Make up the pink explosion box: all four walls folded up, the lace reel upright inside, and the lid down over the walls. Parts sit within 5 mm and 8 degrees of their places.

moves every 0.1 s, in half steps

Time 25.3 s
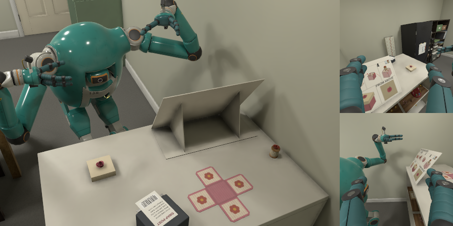C537 R404645503590507543543503410126t500425646i512574647m488574647e344715488 L494618542485511402403515517126t500575645i512426647m488426647e536677617

hold
R500494500e472490507 L498494501e500488516
R498478501e431466517 L497478502e502464543
R498462504497500499500e414442523 L496460505499500498500e500442558
R498450504e422428521 L496448505e497430558
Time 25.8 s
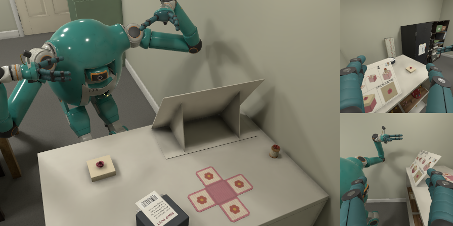C537 R403641503590507543543502410126t500425646i512574647m488574647e333708491 L494613542485511402403516517126t500575645i512426647m488426647e537669625

R500446500e437426516 L498444501e495426551
R501450497e451430515 L500448500e493432544
R501458497e460440519 L502458499e491442540
R502472499e469452525 L502474496e488458539
R503490498503500501500e473470525 L504492495501500502500e490474534
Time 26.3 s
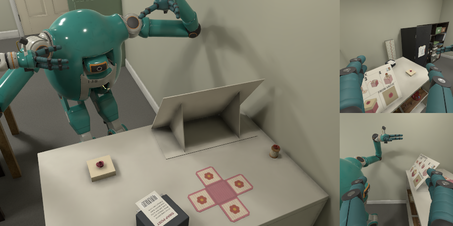C537 R403628503590507544544502410126t500425646i512574647m488574647e320690495 L494601542485510402403516516126t500575645i512426647m488426647e534652637

R502502496 L502504496e494490517
L501506497e500500507
hold
hold
hold
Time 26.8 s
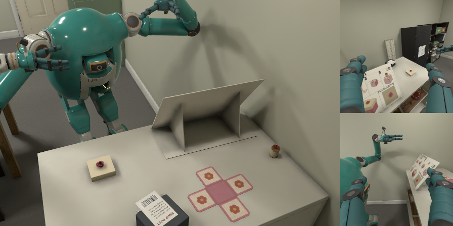C537 R404629503590507544544503410126t500425646i512574647m488574647e318689497 L494602542485511402403515517126t500575645i512426647m488426647e534651639

L502496499
L508492493496500498500
L514486485492500495500
L521478476489498493500
L528470469485496490500
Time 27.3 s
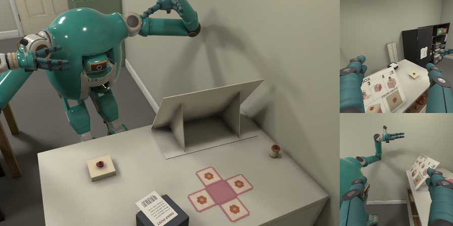C537 R404629503590507544544503410126t500425646i512574647m488574647e318689497 L497599539486507401403519515126t500575645i512426647m488426647e534651637

L535464461480494486500
L543462451477492481500
L550460443477490476500
L553460436477488472500
L553462429474486467500
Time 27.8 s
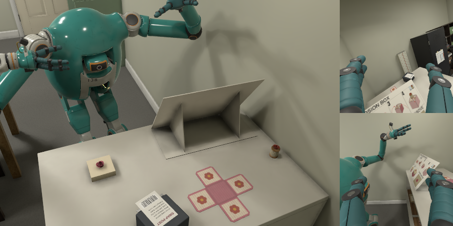C537 R404629503590507544543503410126t500425646i512574647m488574647e318689497 L510588525493490401408540502126t500575645i512426647m488426647e535651628

L553466420474482460500
L549470413477478453500e497494437
L538474408477476446500e496488438
L527482403479474436500e492486435
L512488398481474428500e489482430
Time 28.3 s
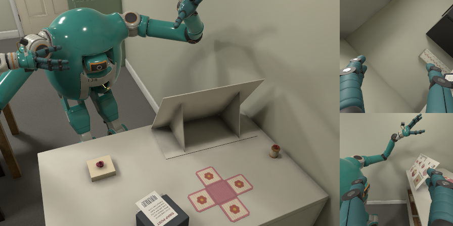C537 R404629503590507544544503410126t500425646i512574647m488574647e318689497 L522580499502469405445579473126t500575645i512426647m488426647e534649611

L495494394486474420500e485478428
L478504392488472412500e481476428
L458508393487472403500e475468426
L440520394489476395500
L426530398491478387500
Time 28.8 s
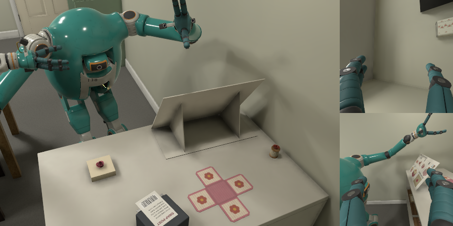C537 R404629503590507544544503410126t500425646i512574647m488574647e318688497 L512583470491461408534586461126t500575645i512426647m488426647e529641591

L415542404491482382500
L410552409492486377500
L413566419493488374500
L423574429493492374500
L437582437497496372500
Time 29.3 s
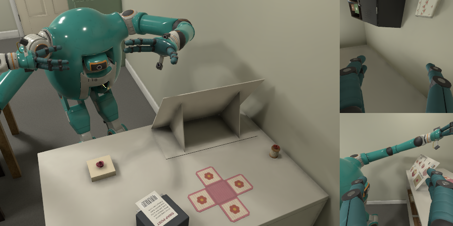C537 R404629503590507544544503410126t500425646i512574647m488574647e318689497 L490601448465483408594498465126t500575645i512426647m488426647e518629575

L456582449498498374500
L477580460500500377500
L497576467503502382500
L518562475507504389500
L535550484509504397500
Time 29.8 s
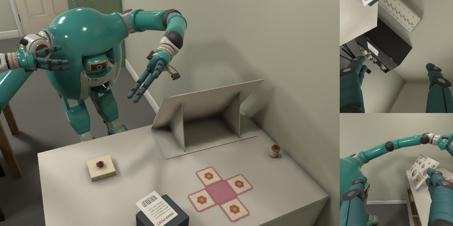C537 R404629503590507544544503410126t500425646i512574647m488574647e318689497 L488619439466523409549421462126t500575645i512426647m488426647e507616566

L546534491510502406500
L551520496510502415500
L552508502511500424500
L549500504511498436500
L545492506509498448500
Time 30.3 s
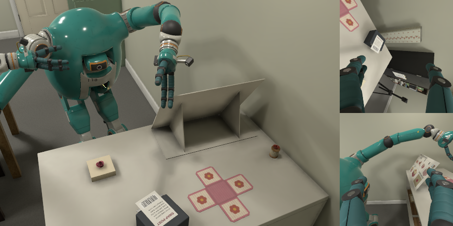C537 R404629503590507544544503410126t500425646i512574647m488574647e318689497 L503624439495550414478415452126t500575645i512426647m488426647e498607563

L538492505507500461500
L528492504506500471500
L515494503503498482500
hold
hold
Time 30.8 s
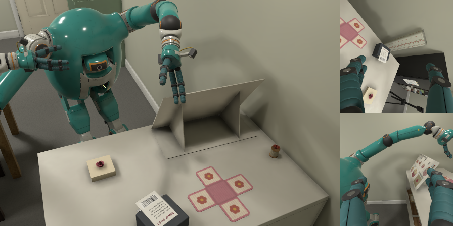C537 R404629503590507544544503410126t500425646i512574647m488574647e318689497 L509622440506554416463423448126t500575645i512426647m488426647e495604562

hold
B502501498
L500500500 B509505489
B520512474
B531519459
B542524447
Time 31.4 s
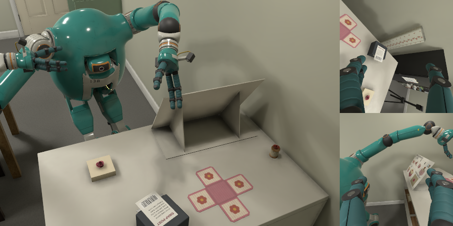C537 R404629500593506537537503407126t500425646i512574647m488574647e319689500 L505622430500553416459423451126t500575645i512426647m488426647e500604552

B549527439
B554529432
B556530429
B554529431
B550527437
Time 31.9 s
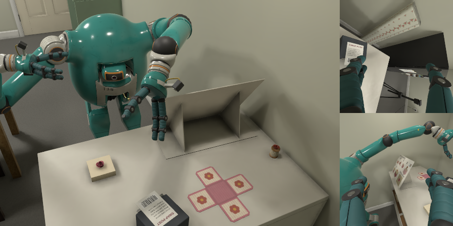C537 R409629486599507513513503401126t500425646i512574647m488574647e325689508 L489623394479554418449423462126t500575645i512426647m488426647e513604514

B543524446
B533519457
B522513470
B511506485
hold
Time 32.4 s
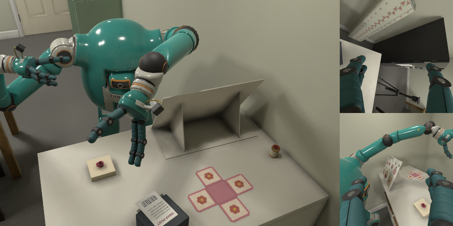C537 R409629478600507499499503400126t500425646i512574647m488574647e330689512 L476623375467554422444423470126t500575645i512426647m488426647e517604491

hold
hold
hold
hold
hold
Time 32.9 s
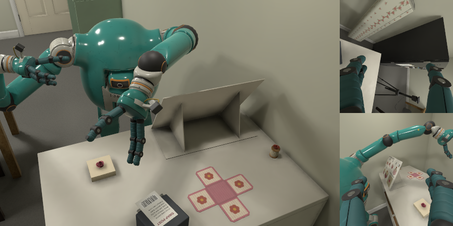C537 R409629479600507499499503400126t500425646i512574647m488574647e330689512 L476622376468554422444423470126t500575645i512426647m488426647e517604492

hold
R521516492491498508500t500506500i500494500m500494500 L520518511504500495500t500498500i500501500m500501500
R543534482481494516500t500512500i500488500m500488500 L543536521510502489500t500493503i500506502m500506502
R557542478476492519500t500511500i500489500m500489500 L556544525512502486500t500497500i500503500m500503500
R559546474474492520500t500509499i500490499m500490499 L557550527514502485500t500493502i500506502m500506502
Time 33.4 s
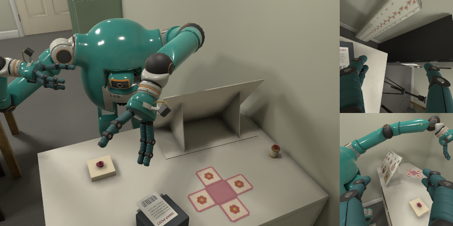C537 R416635476599515502503491400111t500435646i512563647m488563647e331687507 L483629380471560426439428466124t500571647i512430648m488430648e523603493

R557548475475494521500t500507500i500489500m500489500 L557550529514504485500t500501498i500500499m500500499
R557546475474494522500t500506500i500489500m500489500 L557550529514504485500t500495501i500504501m500504501
R560546476473494521500t500506500i500488500m500488500 L558550528513502483500t500503499i500497499m500497499
R560546476473494521500t500507500i500489500m500489500 L558552528513502483500t500503499i500498499m500498499
R559548477474494522500t500507500i500489500m500489500 L558550528514502485500
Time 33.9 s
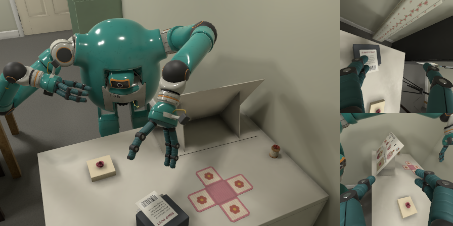C537 R431646470595532502512471405087t500444646i512549647m488549647e335682497 L497641387478571434430441460121t500569647i512431648m488431648e534603497

R559548477474492522500t500508500i500489500m500489500e526482454 L560550527514502485500
R560546476474492520500t500508500i500495500m500495500 L557550527514502485500
R559546474474494520500t500509500i500495500m500495500 L556552528512504486500
R557546475474494522500t500509500 L557552527514502485500
R559546477474494522500t500498500i500499500m500499500 L557550527514502485500
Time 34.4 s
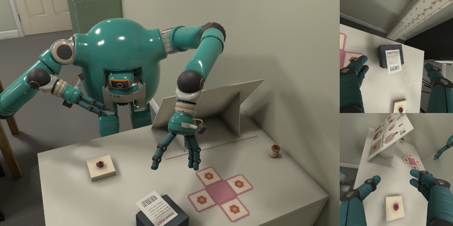C537 R448661463586552498528451418062t500458646i512537647m488537647e343677484 L514657396488583445421458455125t500572646i512430647m488430647e542604499

R560546476474494520500t500506499i500492499m500492499 L558550528514502485500e517502509
R560548476474494520500t500503500i500499500m500499500 L558552528514502485500
R559546477473492521500 L557548527512502486500
R560546479474492522500t500502500i500503500m500503500 L557552527513502483500
R561548478474494522500 L557552527513502483500
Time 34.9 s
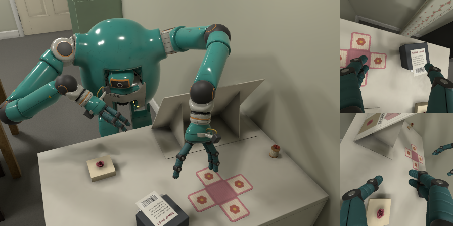C537 R465674457575566489544439434056t500462646i512535647m488535647e358675473 L530671404499590456416476452125t500572646i512430647m488430647e546606501

R560548476474494520500 L558552528514502485500
R559548477474492520500t500501500 L558552528514502485500
R559548477473492521500 L557552527514504485500
R559546477473494521500 L556552528512502486500
R558546480474494520500 L556550528512502486500
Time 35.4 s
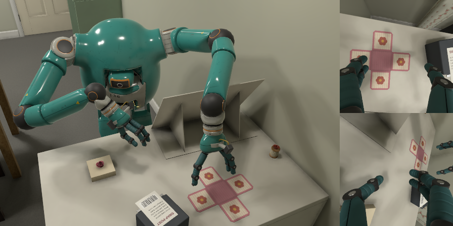C537 R481687450563574476560435453056t500463646i512536646m488536646e375674466 L546685412511594468412494452125t500572646i512430647m488430647e550611502

R548538483480494517500 L545542522511502487500
R534526487487496513500 L531528514508502490500
R517514493492498507500 L517516509
R505504497497500502500
hold
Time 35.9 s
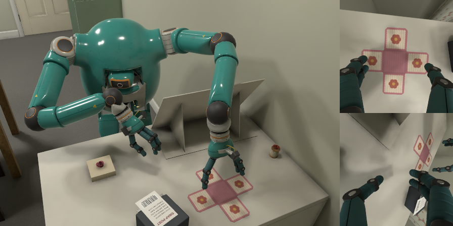C537 R489693447556577469567436463056t500463646i512536646m488536646e385674464 L554692416517595474412503453125t500572646i512430647m488430647e552614501

hold
hold
Rt500505500i500495500m500495500 L507532496495500496500e495506496
L514564492489500493500e502522492
Rt500505500i500495500m500495500 L512572493490502494500e509536495
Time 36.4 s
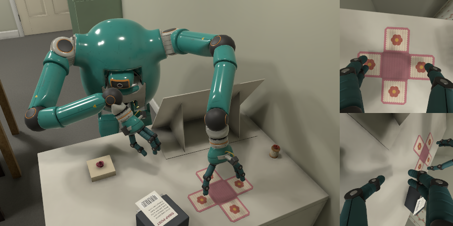C537 R489694448556577469567436463049t500467646i512532647m488532647e385674464 L556701415520593470412504453125t500572646i512430647m488430647e552616500

R502500499t500505500i500495500m500495500 L510558494492502495500e509534495
Rt500505500i500495500m500495500 L505540497
Rt500505500i500495500m500495500 L498536501500498500500
Rt500505500i500495500m500495500 L481516504506486506500
Rt500505500i500495500m500495500 L463510512513474511500
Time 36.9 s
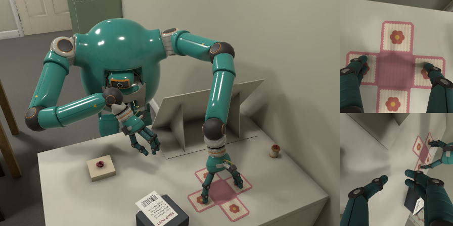C537 R489693448556577469567436463035t500474646i512526647m488526647e385674464 L554708415521593471415503448126t500572645i512430647m488426645e552622498

Rt500505500i500495500m500495500 L449510521519468512500
Rt500505500i500495500m500495500 L445510521521466516500m500504502
R500500500t500505500i500495500m500495500 L443510522520464518500m500505502
Rt500505500i500495500m500495500 L443510525520464518500m500506502
Rt500505500i500495500m500495500 L443508525518464519500
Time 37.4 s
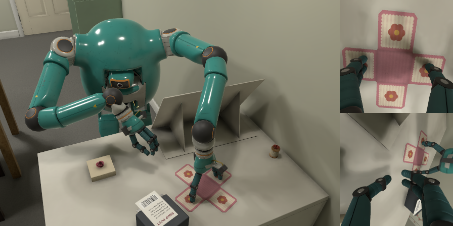C537 R489693448556577469567436463020t500481646i512518647m488518647e385674464 L540708420512599492435502424126t500573645i512430647m488427646e545624494

Rt500505500i500495500m500495500 L444508524517466520500t500498501m500507503
Rt500505500i500495500m500495500 L456508519513472518500
Rt500505500i500495500m500495500 L467508515510480513500t500497501m500507502
Rt500505500i500495500m500495500 L480506509505488509500m500507502
Rt500505500i500495500m500495500 L490506506t500496501
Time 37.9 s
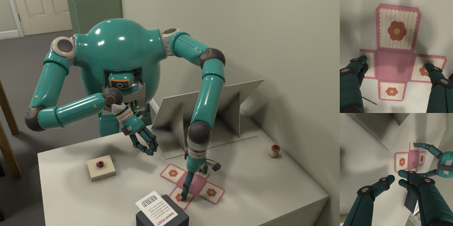C537 R489693448556577469567436463006t500489646i512511647m488511647e385674464 L531709424501600500451500413126t500573645i512429646m488429647e543626492

Rt500505500i500495500m500495500
Rt500505500i500495500m500495500
Rt500504500i500495500m500495500 Lt500497502
Rt500504499i500497499m500497499 Lt500497502
Rt500508496i500494497m500494497
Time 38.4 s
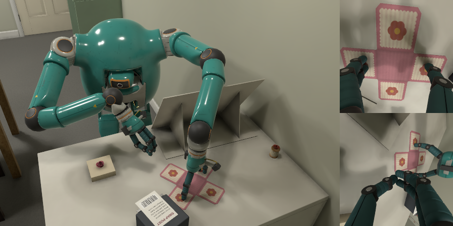C537 R489693448556577469567436463000t500495645i512505646m488505646e385674464 L531709424501600500451501413126t500572646i512429646m488429647e543625493

Rt500512494i500491496m500491496 Lt500497501
Rt500510495i500493497m500493497
Rt500502500i500498500m500498500
Rt500501500i500499500m500499500
R503506498
R525536495500504500500t500501499
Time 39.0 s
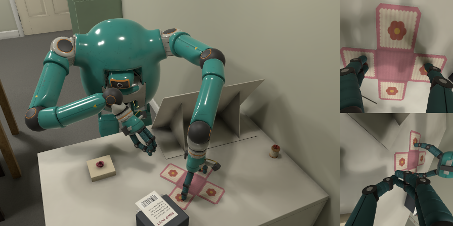C537 R489694447556577469567436463000t500496645i512505646m488505646e385674464 L531709424501600500451501413125t500572646i512429646m488429647e543625492

R548568490500508500500
R551576488 Lt500497500
R540564488497504499500t500502499 Li500500501
R526538489
R518512492500502500500
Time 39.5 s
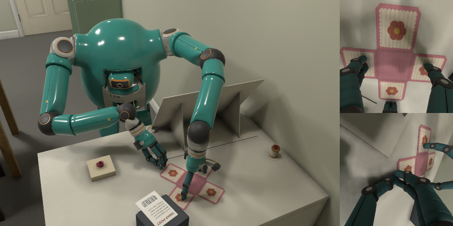C537 R499709445555576466565436460000t500496645i512505646m488505646e394682468 L531709424501600500451501413125t500571645i512429647m488429647e543626492

R514502489t500504499i500497499m500497499
R513502490t500508496i500493497m500493497 Li500501500
R508496493t500503499i500497499m500497499
R507490496t500504499i500497499m500497499 Lt500499501
R507484496
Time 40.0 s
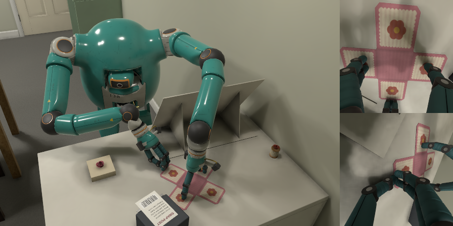C537 R502708444554577466566436460000t500495645i512504646m488504646e397681467 L531708424501600500451501413124t500571645i512429647m488430647e543626492

R507478496 Li500501500m500504501
R509470495 Lt500500501
R514462492t500506497 Lt500500501
R521458488500500500500 Lt500500499m500503501
R527456482501500502500 Lt500500499i500501500
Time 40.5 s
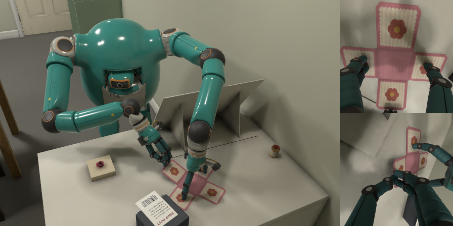C537 R503700443554577466566436460000t500496645i512504646m488504646e400676465 L531708424501600500451501413124t500571646i512429647m488431647e543625493

R533460478503500505500
R540466474504500507500 Lm500502501
R544472472506500506500
R542482473506500506500t500506498i500495498m500495498
R527494482t500506498 Lt500501500
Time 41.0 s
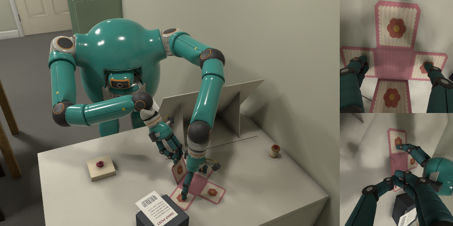C537 R513691437550581470569442458000t500498644i512504646m488504646e413666464 L531709424501600501451501413124t500571645i512429646m488430647e543626492

R512500493t500506497i500494497m500494497 Lm500502501
Rt500507497i500493497m500493497
Rt500507496 Lm500501501
Rt500501499i500498499m500498499
Rt500499500i500499500m500499500
Rt500501499i500498499m500498499 L501504502t500496500i500505500m500504500
